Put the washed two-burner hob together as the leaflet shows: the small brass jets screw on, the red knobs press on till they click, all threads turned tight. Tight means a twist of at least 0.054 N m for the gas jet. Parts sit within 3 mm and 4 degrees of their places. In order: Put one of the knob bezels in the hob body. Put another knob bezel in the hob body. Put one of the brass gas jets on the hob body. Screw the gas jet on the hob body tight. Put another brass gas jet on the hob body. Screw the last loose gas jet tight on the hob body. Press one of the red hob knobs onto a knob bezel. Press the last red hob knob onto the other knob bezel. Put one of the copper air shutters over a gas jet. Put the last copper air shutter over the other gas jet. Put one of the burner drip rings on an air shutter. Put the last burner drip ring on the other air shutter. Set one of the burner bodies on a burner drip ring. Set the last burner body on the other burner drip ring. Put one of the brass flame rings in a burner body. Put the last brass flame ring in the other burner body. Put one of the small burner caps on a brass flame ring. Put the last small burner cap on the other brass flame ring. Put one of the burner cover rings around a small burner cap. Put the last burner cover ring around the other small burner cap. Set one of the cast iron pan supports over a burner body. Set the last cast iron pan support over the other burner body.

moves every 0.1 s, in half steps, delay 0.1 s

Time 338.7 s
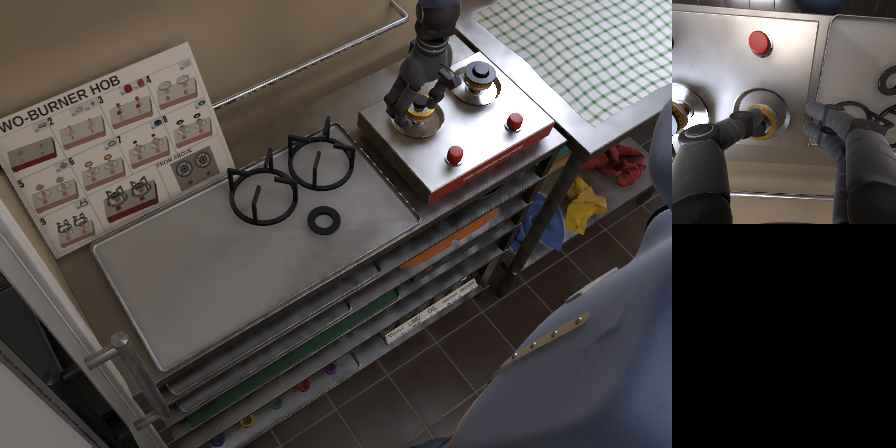C558 R552765487501600501417501444055t500461677i515538678m485538678e654644500

R423512420e409508507
R424514422e406508504
R424518424e401510499
R424520422e405514498
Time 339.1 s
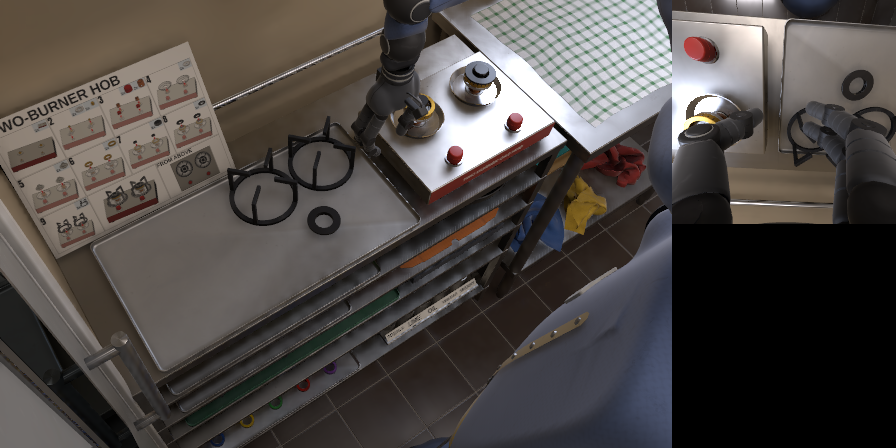C558 R535768471500600500417501444055t500461677i515538678m485538678e633644502

R424522422e400520493
R424526424e399522489
R425532425e402526486
R429540427e406532484
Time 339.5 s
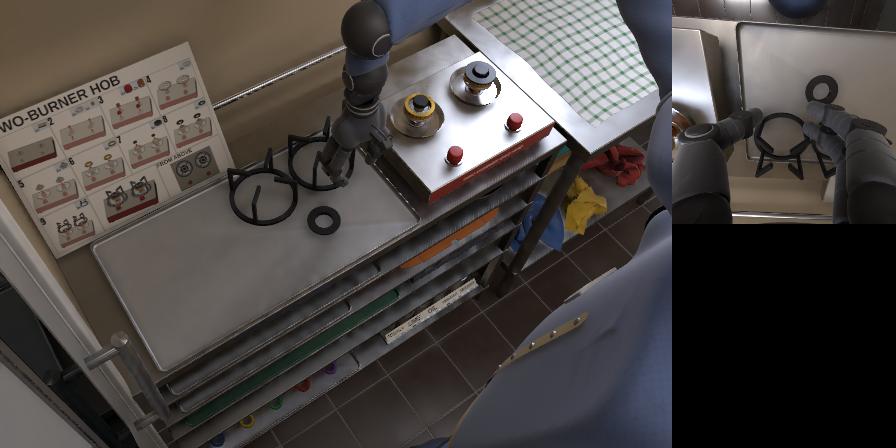C558 R521773458500600500417501444055t500461677i515538678m485538678e611647500

R437546433e416538483
R453546450e435540485
R470546468e461540491
R486536485e483532496
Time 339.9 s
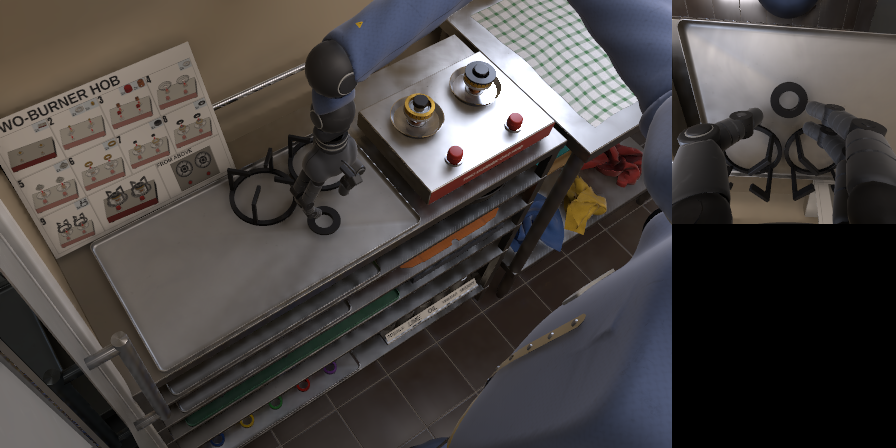C558 R507784444501600500417501444055t500461677i515538678m485538678e591653496

R498524492e496520501
R501510498
hold
hold
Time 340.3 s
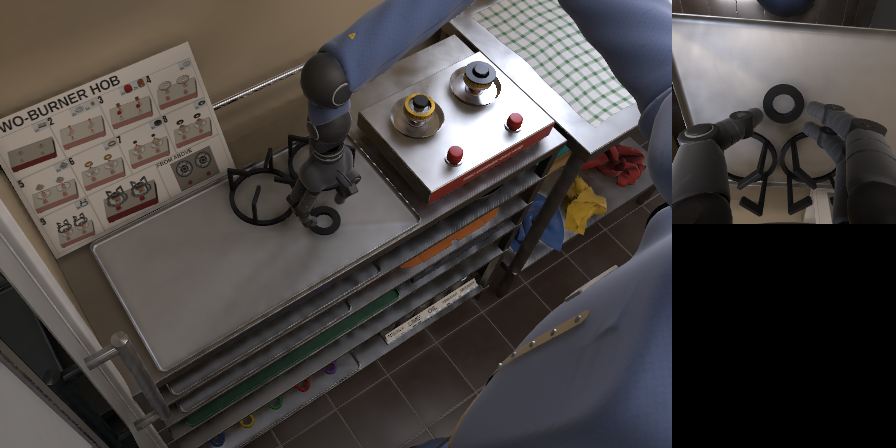C558 R506789443500600500417500444055t500461677i515538678m485538678e588657495

hold
R501508498
R501522498
R501528496
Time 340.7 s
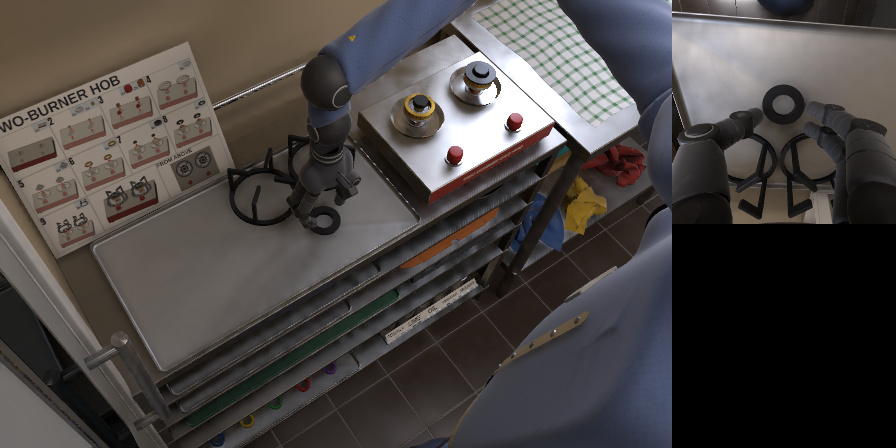C558 R506791443500600500418500443055t500461677i515538678m485538678e588658495

R499526496
R500522498
R500516498
R501510498
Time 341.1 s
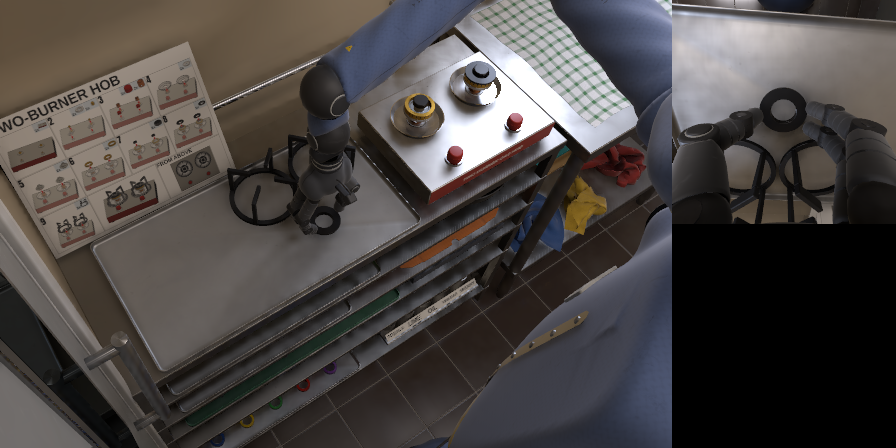C558 R506796443500600500417500444055t500461677i515538678m485538678e587662495

R501506498
hold
hold
Rt500504500i500496500m500496500
Rt500505500i500495500m500495500
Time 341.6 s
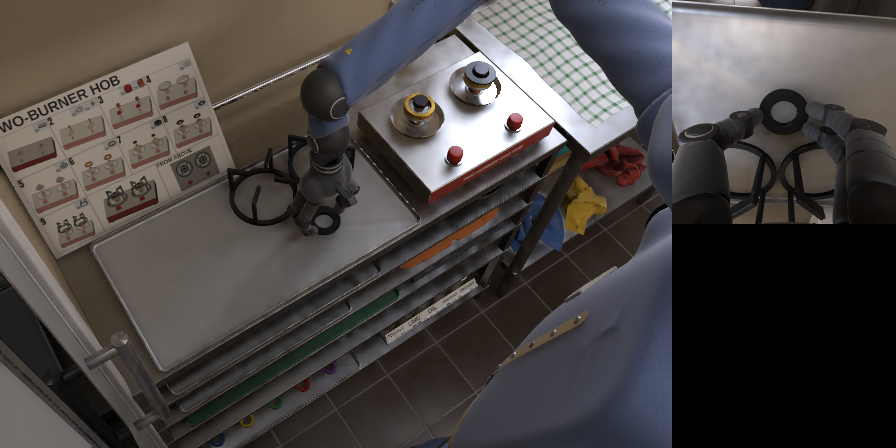C558 R506798443500600500417500443055t500461677i515538678m485538678e587664495

Rt500505500i500495500m500495500
Rt500505500i500495500m500495500
Rt500505500i500499500m500500499
Rt500505500m500501500
